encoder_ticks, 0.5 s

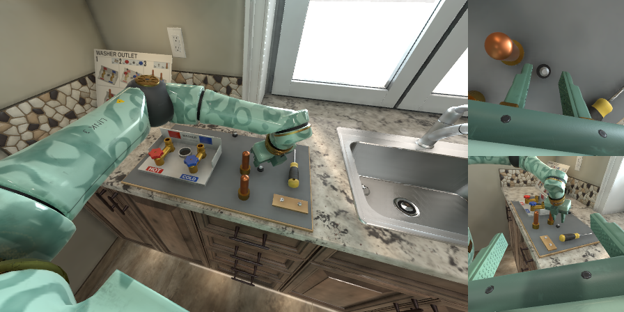R joints 3 40 40 124 -83 101 -91, 340 -294 266, 30 95 -7, 91 -27 31, 110. L joints 98 15 -103 89 -145 108 87, 546 94 67, 31 28 -91, 72 -70 3, 36. Torso joints 347. Base. Camera 140 30 473, 67 27 -69, 38 -93 0
2081,2499,2499,3464,1103,3192,1013,110,3166,2223,882,3057,397,3279,3038,36,347,0,0,2048

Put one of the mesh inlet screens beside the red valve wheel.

2081,2499,2499,3465,1103,3192,1014,110,3125,2090,879,2755,431,3453,3243,36,347,0,0,2048
